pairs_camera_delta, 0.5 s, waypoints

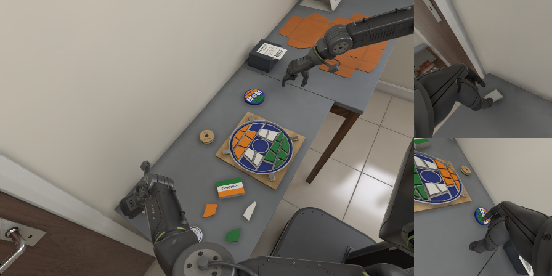R 323 -200 868, 9 55 83, -99 -5 15, 37, tips 12 5 105, 13 73 105, 5 37 62, -8 34 55, -18 33 50. L -231 206 749, -6 27 96, 88 -43 18, 18, tips 13 -18 104, 13 -60 106, 5 -36 62, -8 -33 56, -18 -33 50. Base. Camera 757, -9 -55 -83

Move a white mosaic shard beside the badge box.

R: position x=+0 y=+0 z=+0 grip=-1 thumb thumb_x=+0 thumb_y=+0 thumb_z=+0 index index_x=+0 index_y=+0 index_z=+0 middle middle_x=+0 middle_y=+0 middle_z=+0 ring ring_x=+0 ring_y=+0 ring_z=-1 little little_x=+0 little_y=+0 little_z=+0 | L: position x=+4 y=+16 z=+27 rotation rx=+0.0 ry=-0.2 rz=+0.1 grip=+1 thumb thumb_x=+0 thumb_y=+0 thumb_z=+0 index index_x=+0 index_y=+0 index_z=+0 middle middle_x=+0 middle_y=+0 middle_z=+0 ring ring_x=+0 ring_y=+0 ring_z=+0 little little_x=+0 little_y=+0 little_z=-1 | base forward=+0 left=+0 turn_left=+0.0
